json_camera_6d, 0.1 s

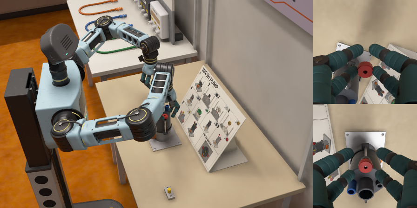R 43 41 1666, 4 78 62, -95 22 -21, 30, tips 19 -23 131, 19 23 131, -19 23 131, -19 -23 131. L -19 -90 1836, 4 77 63, 79 -41 45, 6, tips 19 13 129, 19 -10 128, -19 -17 131, -19 19 131. Base. Camera 1277, -4 -78 -62
{"right": {"position": [0.043, 0.041, 1.666], "rotation": [0.304, 0.582, -0.754, -0.952, 0.221, -0.213], "gripper": 0.030, "thumb": [0.019, -0.023, 0.131], "index": [0.019, 0.023, 0.131], "middle": [-0.019, 0.023, 0.131], "ring": [-0.019, -0.023, 0.131]}, "left": {"position": [-0.019, -0.090, 1.836], "rotation": [-0.607, -0.484, 0.630, 0.793, -0.410, 0.450], "gripper": 0.006, "thumb": [0.019, 0.013, 0.129], "index": [0.019, -0.010, 0.128], "middle": [-0.019, -0.017, 0.131], "ring": [-0.019, 0.019, 0.131]}, "base": [0.000, 0.000, 0.000]}

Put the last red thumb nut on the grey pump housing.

{"right": {"position": [0.043, 0.041, 1.666], "rotation": [0.305, 0.583, -0.753, -0.952, 0.222, -0.213], "gripper": 0.030, "thumb": [0.019, -0.022, 0.131], "index": [0.019, 0.023, 0.131], "middle": [-0.019, 0.023, 0.131], "ring": [-0.019, -0.023, 0.131]}, "left": {"position": [-0.009, -0.067, 1.779], "rotation": [-0.658, -0.450, 0.604, 0.752, -0.443, 0.488], "gripper": 0.006, "thumb": [0.019, 0.013, 0.129], "index": [0.019, -0.009, 0.128], "middle": [-0.019, -0.008, 0.128], "ring": [-0.019, 0.010, 0.128]}, "base": [0.000, 0.000, 0.000]}
